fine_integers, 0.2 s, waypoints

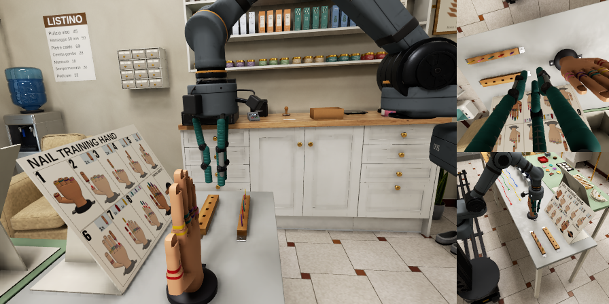R 592 62 937, 0 -1 -100, -64 77 0, 25. Base. Camera 409 575 1127, 28 -93 -24, -96 -28 -4
59190,6162,93686,10741,-29479,76,2485,0,0,0

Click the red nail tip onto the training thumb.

58222,1971,90186,8526,-30191,72,2483,-3,4,2
